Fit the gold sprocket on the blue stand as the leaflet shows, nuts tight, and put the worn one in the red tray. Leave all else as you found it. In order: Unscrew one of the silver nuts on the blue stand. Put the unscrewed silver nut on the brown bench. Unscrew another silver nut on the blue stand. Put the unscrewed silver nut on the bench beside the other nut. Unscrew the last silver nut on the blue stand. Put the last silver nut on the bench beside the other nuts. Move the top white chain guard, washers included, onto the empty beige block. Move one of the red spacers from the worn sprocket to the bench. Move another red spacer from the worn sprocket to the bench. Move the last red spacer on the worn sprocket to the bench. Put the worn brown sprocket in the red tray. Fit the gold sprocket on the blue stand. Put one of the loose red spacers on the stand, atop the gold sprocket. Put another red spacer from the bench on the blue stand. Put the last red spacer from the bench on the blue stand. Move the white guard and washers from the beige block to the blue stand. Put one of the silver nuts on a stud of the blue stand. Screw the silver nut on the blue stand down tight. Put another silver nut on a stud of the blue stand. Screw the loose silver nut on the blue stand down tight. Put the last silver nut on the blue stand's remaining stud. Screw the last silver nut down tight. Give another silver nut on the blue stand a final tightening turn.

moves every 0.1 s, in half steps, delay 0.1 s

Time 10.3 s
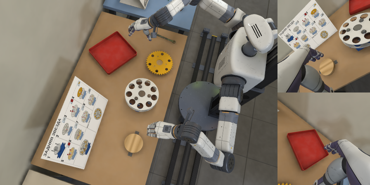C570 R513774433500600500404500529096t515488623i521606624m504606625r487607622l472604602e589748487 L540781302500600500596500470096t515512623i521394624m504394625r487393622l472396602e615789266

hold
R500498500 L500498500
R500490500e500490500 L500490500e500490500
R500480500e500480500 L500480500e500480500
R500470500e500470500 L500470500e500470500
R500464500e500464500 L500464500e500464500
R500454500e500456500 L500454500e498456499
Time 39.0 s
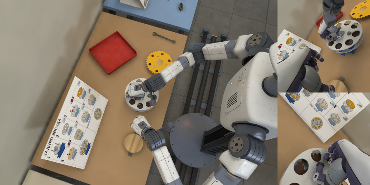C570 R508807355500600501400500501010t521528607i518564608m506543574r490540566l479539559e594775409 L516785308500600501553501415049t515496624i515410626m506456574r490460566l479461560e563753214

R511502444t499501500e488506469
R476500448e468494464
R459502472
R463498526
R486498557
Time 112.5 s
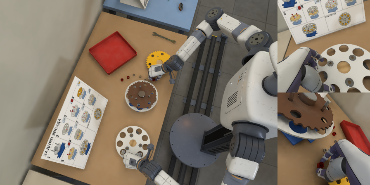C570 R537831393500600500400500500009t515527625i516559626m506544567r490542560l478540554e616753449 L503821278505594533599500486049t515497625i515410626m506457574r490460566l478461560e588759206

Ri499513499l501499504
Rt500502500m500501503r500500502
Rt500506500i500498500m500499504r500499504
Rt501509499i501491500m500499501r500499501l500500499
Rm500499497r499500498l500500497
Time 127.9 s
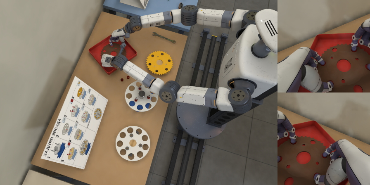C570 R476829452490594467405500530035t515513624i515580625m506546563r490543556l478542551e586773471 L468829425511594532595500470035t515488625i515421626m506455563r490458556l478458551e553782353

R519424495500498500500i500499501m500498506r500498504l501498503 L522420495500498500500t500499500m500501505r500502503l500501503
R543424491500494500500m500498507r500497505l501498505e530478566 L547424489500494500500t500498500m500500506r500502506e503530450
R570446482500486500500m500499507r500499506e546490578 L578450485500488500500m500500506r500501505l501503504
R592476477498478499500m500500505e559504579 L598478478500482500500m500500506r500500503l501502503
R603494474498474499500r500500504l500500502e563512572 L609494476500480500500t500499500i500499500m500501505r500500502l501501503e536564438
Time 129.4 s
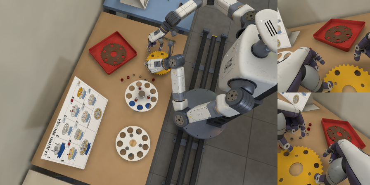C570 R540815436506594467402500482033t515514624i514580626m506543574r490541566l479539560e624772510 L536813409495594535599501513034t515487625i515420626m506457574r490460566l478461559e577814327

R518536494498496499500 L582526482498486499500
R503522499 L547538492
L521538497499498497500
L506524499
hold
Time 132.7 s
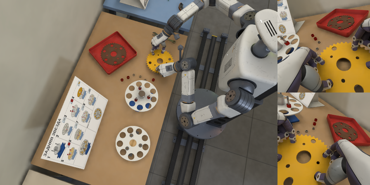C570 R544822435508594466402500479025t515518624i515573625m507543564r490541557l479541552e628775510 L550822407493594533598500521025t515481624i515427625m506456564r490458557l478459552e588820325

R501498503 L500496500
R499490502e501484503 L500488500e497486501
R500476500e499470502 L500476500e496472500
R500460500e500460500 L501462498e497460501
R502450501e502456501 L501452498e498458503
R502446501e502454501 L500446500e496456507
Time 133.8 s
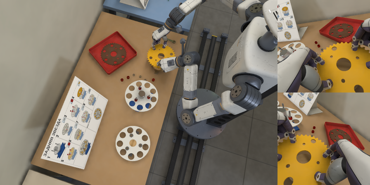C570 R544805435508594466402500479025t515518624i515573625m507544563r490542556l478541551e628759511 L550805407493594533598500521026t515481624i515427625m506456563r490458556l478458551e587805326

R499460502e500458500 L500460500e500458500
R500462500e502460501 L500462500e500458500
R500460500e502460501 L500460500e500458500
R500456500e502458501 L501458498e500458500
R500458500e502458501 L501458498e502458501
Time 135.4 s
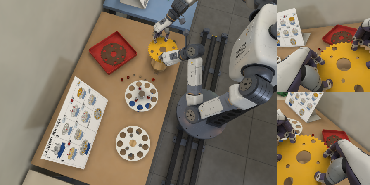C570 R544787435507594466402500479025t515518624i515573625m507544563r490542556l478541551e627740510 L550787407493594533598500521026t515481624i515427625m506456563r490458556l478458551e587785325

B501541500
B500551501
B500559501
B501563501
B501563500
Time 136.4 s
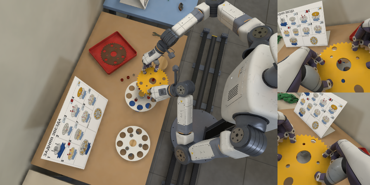C570 R527787383508594467402501478025t515518624i515573625m507544563r490542556l478541551e611740459 L533787355493594534598500522026t515481624i515427625m506456563r490458556l478458551e571785274

B500511500
hold
hold
hold
hold
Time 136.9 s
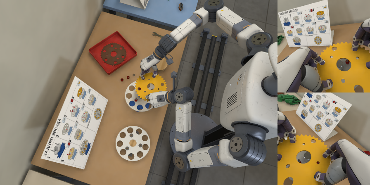C570 R525787377508594466402500478025t515518624i515573625m507544563r490542556l478541551e609740453 L532787349493594533598500522026t515481624i515427625m506456563r490458556l478458551e569785268

hold
R483514494 L483514494 B500500500
R468528492 L468528492
R451546488 L452544487
R442554483 L444554484
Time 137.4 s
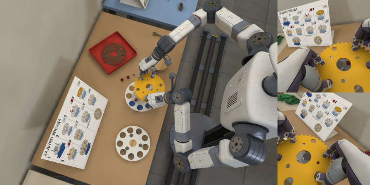C570 R521791376508594466402500478025t515518624i515573625m507544563r490542556l478541551e604743449 L527791348492594533598500522026t515481624i515427625m506456563r490458556l478458551e569785264

R457554485 L457554485
R479542492501500503500 L479546492501498503500
R496524500 L497526498
hold
L500500500500500500500
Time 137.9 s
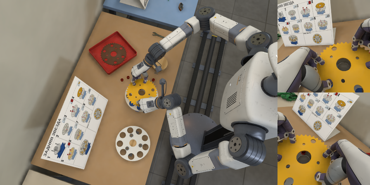C570 R514802374507594466402500478025t515518624i515573625m507544563r490542556l478541551e600747445 L520802346491594533597501523026t515481624i515427625m506456563r490458556l478458551e571786260

R500500500
hold
R500500500 L501500498
R503504499 L501504498500502500500e495496490
R501508498501502498500 L499510497
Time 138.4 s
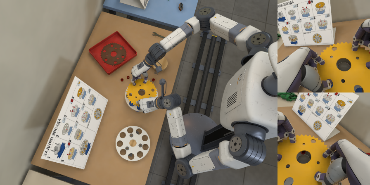C570 R514802374507594467402500478025t515518624i515573625m507544563r490542556l478541551e600748445 L520802346492594533597501522026t515481624i515427625m506456563r490458556l478458551e571785259

R501512498 L498512496
R498512499 L501512498501500498500
R500512500 L501510498
R502508501 L500510500
hold
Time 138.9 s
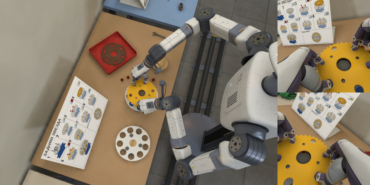C570 R514805373508594467402500479025t515518624i515573625m507544563r490542556l478541551e600749444 L520805345493594534598500521026t515482624i515427625m506456563r490458556l478458551e571785258

R500500500
hold
hold
R500512500 L501510498
R502524501 L501524498
R502532501 L501532498
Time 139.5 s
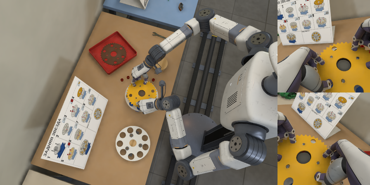C570 R514806373507594467402500479025t515518624i515573625m507544563r490542556l478541551e600749443 L520806346493594534598500521026t515482624i515427625m506456563r490458556l478458551e572786258

R502528501t501509499i501491498m500501500r500501500 L502528501t501491499i501508498r500499500
R502518501t500503500i500497500m500501500 L503518499t500497500i500503500
Rt500499500i500501500m500499500r500499500 Lt500501500i500499500r500501500
R500500500t500497500i500503500m500499500r500499500 Lt500503500i500497500r500501500
Rt500495500i500505500 Lt500505500i500495500
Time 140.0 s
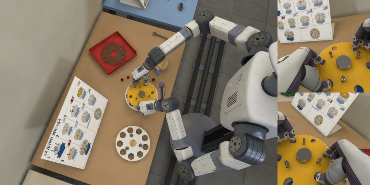C570 R514811374507594467402500479027t515517624i515574626m507545563r490542556l478541551e601751442 L520812345493594534598500522027t515483624i515426626m506456563r490457556l478458551e574786257

Rt500495500i500506500m500499505r500500503l500500503
Rt500499500i500504500m500499507r500499504l500499503 Lt500502500i500497500m500501503r500501502l500501501
Rm500499507r500499507l500498506 L500500500m500501504r500500503
Rm500500506 Lr500501502l500501501
Rm500501504r500500504l500500503 Lr500500502l501500501
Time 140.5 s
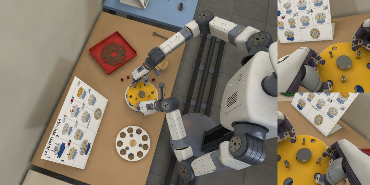C570 R514812374508594467402501479033t515513624i515580626m507543569r490541561l478540555e601752442 L520812345493594534598500522033t515486624i515421626m506456566r490459557l478459552e574786257

Rm500501503r500500502l501500502 Lr500500501l501500501
Rr500500502 Ll500500501
Ll500500501
Rl500500501
R500490500 L500488500
R500474500 L500466500
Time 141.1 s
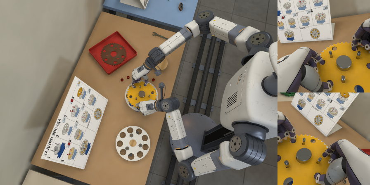C570 R514812374508594467402501479033t515514624i515580626m507544574r490541566l479539559e601752442 L520812345493594534598500522033t515486624i515420625m506457567r490459559l478459553e574786257

R500458500e495478511 L497440493t500511500i500489500m500500503r500500502l500500502e477490502
R500446500 L494420482500502500500t500510500m500500505e470484495
R513444510506502501500t500512500i500488500 L488430455500506500500m500500505l501502503e475480464
R534446526515508502500t500511499i501489499m500500499r500500499l501500499 L480462419500512500500m500500504r500500502l501502503e492474418
R559462541525516501500t500503500i500497500m500500501r500499500l501500500 L475492393500516500500l501501503e505464381
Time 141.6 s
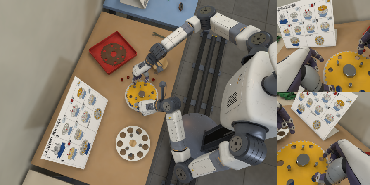C570 R517798376506596471402500482020t515522624i515571625m507544574r490541566l478539559e602745447 L518796337494594534598500517048t515496624i515410626m506457573r490459562l479461557e569782250

R576480552534522502500t500503500i500497500m500500501 L475500385500518500500r500500502e515452370
R582504558537524504500r500500501 L473500384500518500500m500500501r500500502l500500502e519440371
R576528559536522503500 L472500386500516500500r500500502e523428375
R559558546525516501500t501514497i502485496m500500498r500501499l500500499 L472500389500516500500r500500502e526416382
R534584528t500501500i500498500m499500500r500501500l499500500 L472500389500516500500
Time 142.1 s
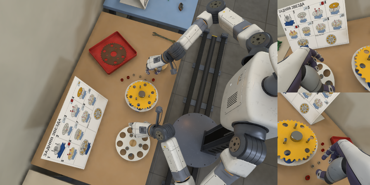C570 R535801391500600498400500500012t515527624i516565625m507544574r490540566l479539559e615744454 L511796307499594534600500502049t515497624i515410625m506457574r490459565l478461559e574766217

R514600511i499503501r500500501l500500501 L472502386500518500500r500501501
R503598502m500500501r500500501l500500501 L472504386500518500500
R501584498 L473520396500514500500
R500564500 L478550414500510500500
R502540501502500501500 L486580442500506500500
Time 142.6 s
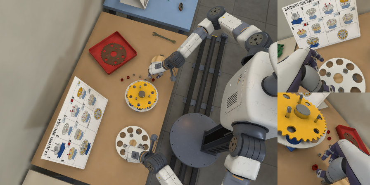C570 R537822392500600499400500501015t515526624i515568626m506544574r490541567l478539560e618752450 L505799282503594534599500489049t515497624i515410625m506457574r490460566l478461559e579744200

R500518500 L494596472
R500504500 L499590494
L502572501
L500544500
L500520500
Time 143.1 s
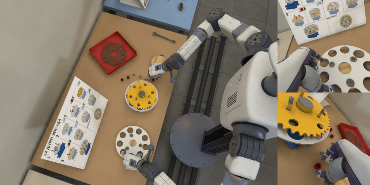C570 R537826392500600500400500501015t515526624i515568626m506544574r490541567l478539560e619754449 L503820277504594534599500487049t515497624i515410625m506457574r490460566l478461559e582749201

L500504500
hold
hold
R500512500e494498499
R499524502
R499528502
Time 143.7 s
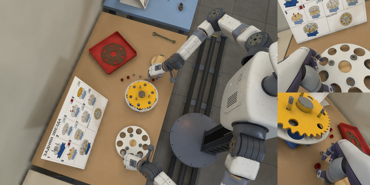C570 R537826392500600500400500501015t515526624i515568626m506544574r490541567l478539560e618754449 L504821277504594534599500488049t515497624i515410625m506457574r490460566l478461559e583751202

R500524500
R500514500
hold
hold
Rt500505500i501494500
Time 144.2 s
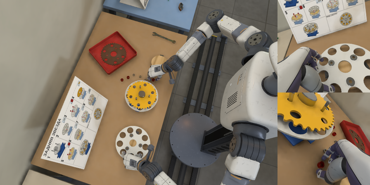C570 R537831392500600500400500501015t515526624i515568626m506544574r490541567l478539560e618756448 L504821277504594534599500488049t515497624i515410625m506457574r490460566l478461559e583751202

hold
Rt500505500i501493500
Rt500504500i500493500
Rt500504500i500493500
Rt500502500
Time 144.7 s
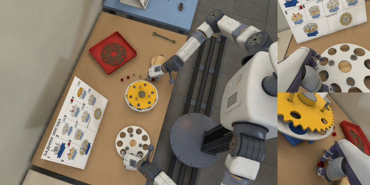C570 R537831392500600500400500501006t515531625i515560627m506544574r490541567l478539560e618756448 L504821277504594534599500488049t515497624i515410625m506457574r490460566l478461559e583751202

R502502501t500504499i501494498m500500499r500500499l501500499
Rt500506498i501493497m500500497r500500497l501500497
R502500501t500509498i501492497
R500488500i501492498m500500497r500500497l500500497
R500472500m500500497r500500497l500500497
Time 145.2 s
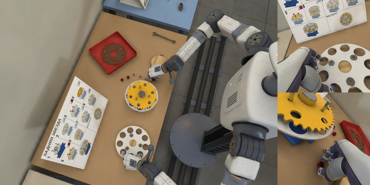C570 R537831392500600500400500501005t515531625i516559626m506544572r490540564l479539557e618756448 L504821277504594534599500488049t515497624i515410625m506457574r490460566l478461559e583751202

R498450499m500500497r500500497
R500432500
R500410500m500500497r500501498l500501499
R498396499e491454523
R487392490
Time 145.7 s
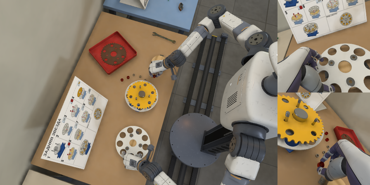C570 R537814392500600500400500501004t515532625i516559626m507544567r490541560l479540554e618750451 L504821277504594534599500488049t515497624i515410625m506457574r490460566l478461559e583751202

R474402474
R451436451
R432470432
R423494424
R428502427e414516437
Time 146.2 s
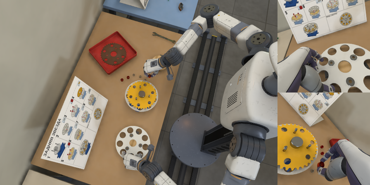C570 R524797380500600500400500501004t515532625i516559626m507544567r490541560l478540554e601748445 L503821277504594534599500488049t515497624i515410625m506457574r490460566l478461559e583751202

R443504441
R461502460
R481502481
R494500494
R500500500
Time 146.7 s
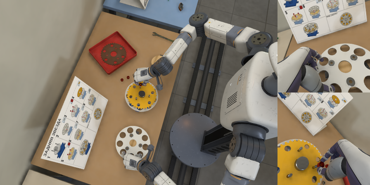C570 R515798370500600500400500501004t515532625i516559626m507544567r490541560l478540554e591749437 L503821277504594534599500488049t515497624i515410625m506457574r490460566l478461559e583751202

hold
hold
R500512500
R499522502
R499522502
R497512501
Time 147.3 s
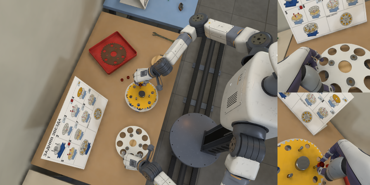C570 R515800370500600500400500501004t515532625i516559626m507544567r490541560l478540554e591751436 L504821277504594534599500488049t515497624i515410625m506457574r490460566l478461559e583751202

R498508499
R500506500
R500506500
R500506500
Rt502508498l500501499
